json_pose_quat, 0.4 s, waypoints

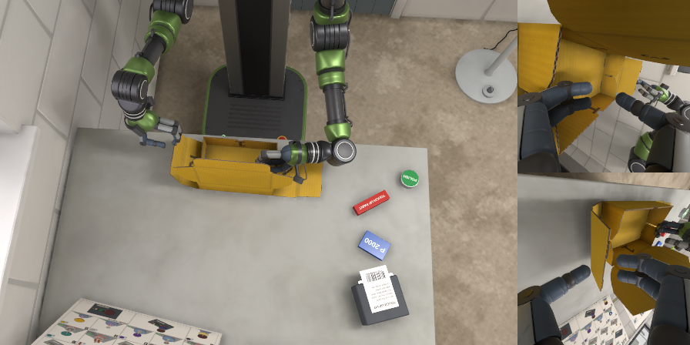R 482 -196 123, 25 60 -76, -17 80 57, 33, tips 0 -26 130, 12 24 131, -12 24 131. L 514 64 95, 14 -87 -47, 7 -46 88, 30, tips 0 24 130, 12 -23 131, -12 -23 131. Base. Camera 969 108 1435, -30 -3 -95, -8 100 -1
{"right": {"position": [0.482, -0.196, 0.123], "rotation": [0.150, -0.043, 0.937, 0.311], "gripper": 0.033, "thumb": [0.000, -0.026, 0.130], "index": [0.012, 0.024, 0.131], "middle": [-0.012, 0.024, 0.131]}, "left": {"position": [0.514, 0.064, 0.095], "rotation": [0.513, 0.854, 0.068, 0.044], "gripper": 0.030, "thumb": [0.000, 0.024, 0.130], "index": [0.012, -0.023, 0.131], "middle": [-0.012, -0.023, 0.131]}, "base": [0.000, 0.000, 0.000]}

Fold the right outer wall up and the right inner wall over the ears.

{"right": {"position": [0.486, -0.209, 0.070], "rotation": [0.076, -0.032, 0.874, 0.478], "gripper": 0.036, "thumb": [0.000, -0.029, 0.130], "index": [0.012, 0.027, 0.131], "middle": [-0.012, 0.027, 0.131]}, "left": {"position": [0.513, 0.061, 0.086], "rotation": [0.529, 0.845, 0.068, 0.040], "gripper": 0.037, "index": [0.012, -0.030, 0.132], "middle": [-0.012, -0.031, 0.132]}}
